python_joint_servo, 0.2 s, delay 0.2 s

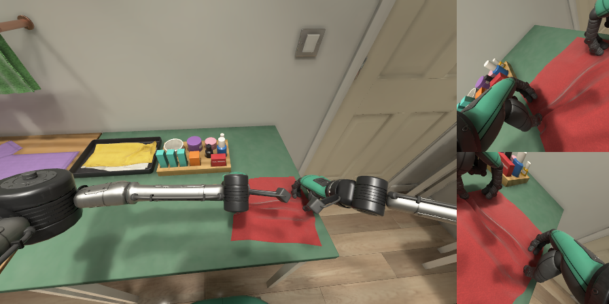R joints 71 89 -94 132 33 -42 58, 401 -272 795, 0 1 -100, 98 18 0, 31, tips 15 23 125, 24 69 125, 7 70 125, -10 40 66, -21 39 59. L joints 74 18 -94 109 28 -83 86, 427 -74 798, 0 0 -100, -99 17 0, 33, tips 15 -23 124, 24 -71 125, 6 -71 125, -10 -40 66, -21 -39 59. Torso joints 227. Base. Head -5 36. Camera 149 -7 1281, 71 -7 -70, -9 -100 1
right.servo_j([1.239, 1.549, -1.647, 2.312, 0.584, -0.726, 1.014])
right.gripper.move(0.031)
right.move_thumb(0.015, 0.023, 0.125)
right.move_index(0.024, 0.069, 0.125)
right.move_middle(0.007, 0.070, 0.125)
right.move_ring(-0.010, 0.040, 0.066)
right.move_little(-0.021, 0.039, 0.059)
left.servo_j([1.297, 0.321, -1.642, 1.901, 0.484, -1.447, 1.497])
left.gripper.move(0.033)
left.move_thumb(0.015, -0.023, 0.124)
left.move_index(0.024, -0.071, 0.125)
left.move_middle(0.006, -0.071, 0.125)
left.move_ring(-0.010, -0.040, 0.066)
left.move_little(-0.021, -0.039, 0.059)
torso.move(0.227)
base.move(0.000, 0.000, 0.000)
head.move(-0.087, 0.630)

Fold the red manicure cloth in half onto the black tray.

right.servo_j([1.239, 1.567, -1.643, 2.328, 0.580, -0.718, 1.020])
right.gripper.move(0.035)
right.move_thumb(0.015, 0.021, 0.124)
right.move_index(0.024, 0.071, 0.126)
right.move_middle(0.006, 0.072, 0.125)
right.move_little(-0.021, 0.040, 0.059)
left.servo_j([1.305, 0.318, -1.638, 1.914, 0.484, -1.468, 1.497])
left.gripper.move(0.042)
left.move_thumb(0.015, -0.018, 0.124)
left.move_index(0.024, -0.075, 0.125)
left.move_middle(0.006, -0.075, 0.125)
head.move(-0.087, 0.628)
